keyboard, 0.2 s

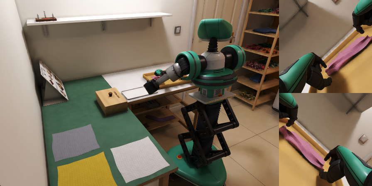R 369 770 1868, -23 84 49, -48 -54 69, 21, tips 15 22 124, 15 72 125, 7 43 74, -10 40 66, -21 39 59. L 186 768 1780, -25 84 49, 23 54 -81, 21, tips 15 -22 124, 15 -72 125, 6 -44 74, -10 -41 66, -21 -39 60. Base. Camera 815, 0 47 88, 100 0 0

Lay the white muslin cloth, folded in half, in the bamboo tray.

R> d3 r10 s6 k2 l1 L> d2 r10 s6 k2 l1
